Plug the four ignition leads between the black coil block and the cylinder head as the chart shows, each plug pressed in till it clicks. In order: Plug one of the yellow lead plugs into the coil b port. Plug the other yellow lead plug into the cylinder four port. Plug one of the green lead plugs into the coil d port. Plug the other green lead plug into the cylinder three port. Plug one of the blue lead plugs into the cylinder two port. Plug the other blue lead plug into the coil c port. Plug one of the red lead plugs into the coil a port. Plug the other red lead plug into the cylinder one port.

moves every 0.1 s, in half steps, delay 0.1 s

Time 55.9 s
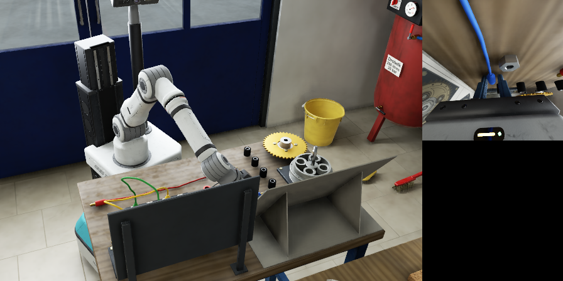C536 R544757529560574529457500590018e459681583

hold
hold
hold
R500486500499500504500
R497466501496498509500
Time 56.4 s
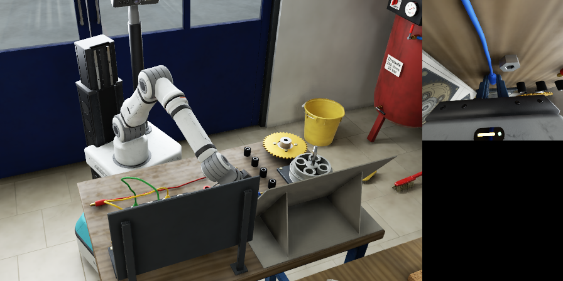C536 R544757529560574529457500590015e459681583

R492438505489492517500
R488422508486486527500
R486424509484482530500
R482434508482482530500
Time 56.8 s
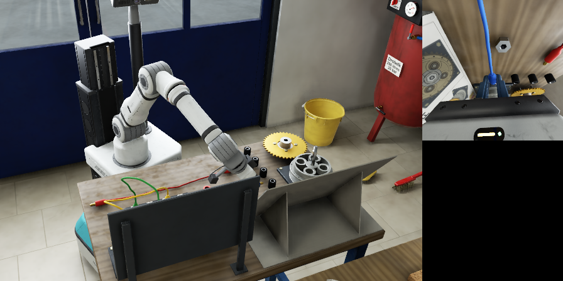C536 R543744530546585526451500587015e459679587

R481440510481482527500
R481442510481480527500
R482448508481478527500
R480450507479478526500
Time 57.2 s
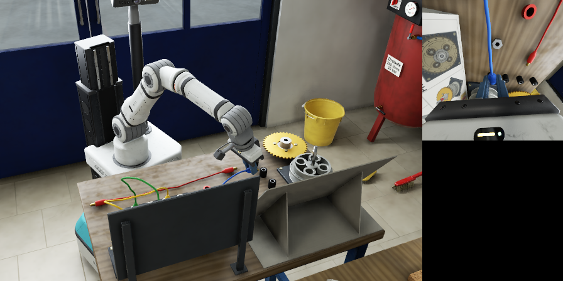C536 R539731532524595519439500579015e462679590

R480450507478478524500
R480452507478478524500
R481454505478478524500
R481454505477478521500
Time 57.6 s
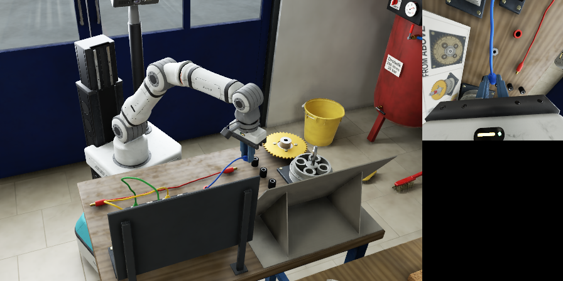C536 R535722533507599507428500569015e465679593

R480454503476478519500
R480454501474476518500
R481454499474476518500
R482452497475476516500
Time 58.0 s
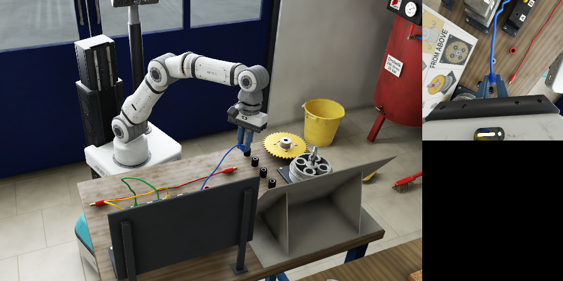C536 R531712534493599489417500556015e466677598

R481452493473476513500
R482452491473476513500
R480450490474474512500
R482450485473472509500
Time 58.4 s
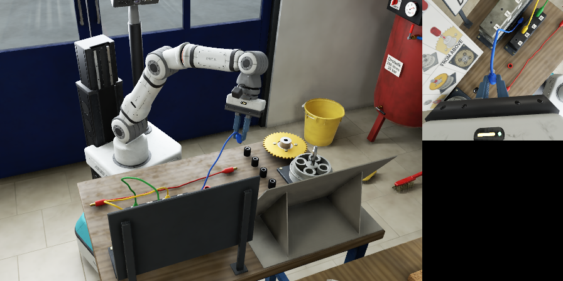C536 R526700532486593466407500537015e463674604

R479448481474472507500
R479446477474472507500
R478444472474472505500
R476442467475472503500
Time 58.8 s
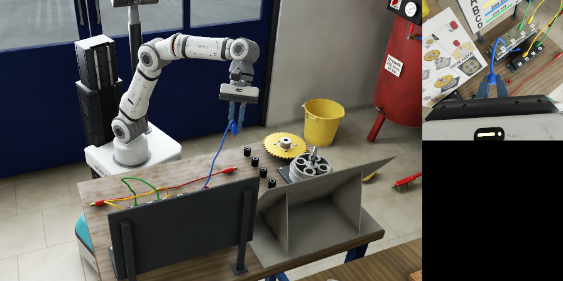C536 R522691528490585449402500520015e456669610

R469438463476470501500
R463434456476470501500
R450428451478472500500
R440426449482476497500
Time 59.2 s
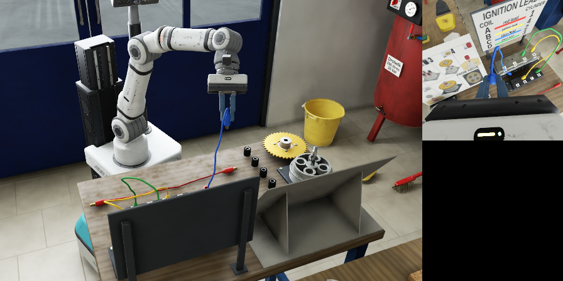C536 R515676519503573432400499495015e447665614

R428424458486484497500
R424424469492492499500
R431420491496500500500
R439418515497508501500
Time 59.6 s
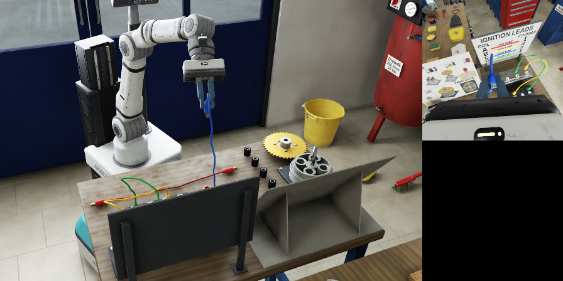C536 R500660511511568427401500484015e439663616

R460428553498516499500
R483444583500520500500
R497466604500524500500
R499486609500526500500
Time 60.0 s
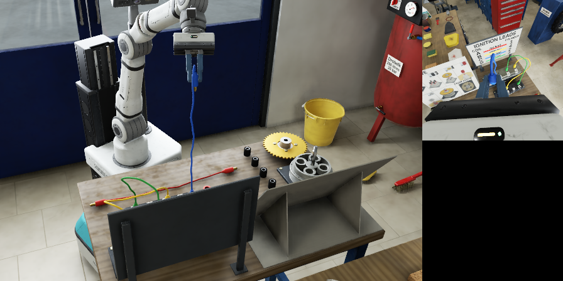C536 R493646521505567426400500494015e438662618

R500502611502526501500
R502514612502524501500
R501530610502524501500
R499544603503524499500
